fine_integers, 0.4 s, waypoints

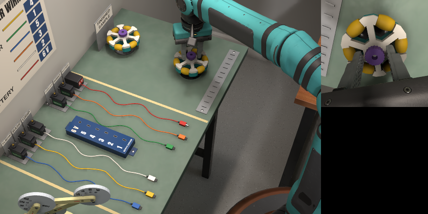R 583 -148 75, 0 0 -100, 66 75 0, 38. Camera -41 738 1164, 41 -47 -78, -78 -63 -2
58293,-14840,7511,-11161,-29321,1,3795

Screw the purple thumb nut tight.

58297,-14817,7554,4905,-30988,-4,3795
